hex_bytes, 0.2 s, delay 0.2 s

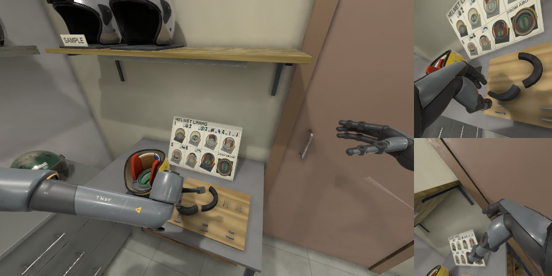R 383 230 347, -87 23 44, 43 -10 90, 96, tips 17 -13 122, 29 106 123, 6 107 125, -18 107 121. L -111 516 357, -3 100 -3, 21 -3 -98, 37, tips 17 -20 124, 26 -74 125, 6 -73 125, -13 -40 67. Base. Camera 613, 0 55 83, 100 0 0

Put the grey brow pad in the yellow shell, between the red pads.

80080080080080080000080080080080080080080080080080080080086B82886A81A81D94B9C4800800800800800800800800800800800800800800800
